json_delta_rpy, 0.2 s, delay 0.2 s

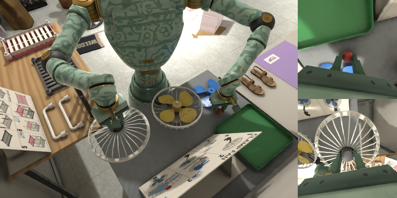R 563 -168 248, 0 0 -100, 50 -87 0, 36. L 441 304 37, -1 0 -100, -1 -100 0, 28. Base. Camera 948 -54 875, -61 3 -79, 13 99 -7

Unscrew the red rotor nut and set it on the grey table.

{"right": {"grip": 0.24}, "left": {"position": {"x": -0.2, "y": -0.2, "z": -6.3}, "rotation": {"roll": -0.4, "pitch": 0.0, "yaw": 0.1}, "grip": 0.45}}
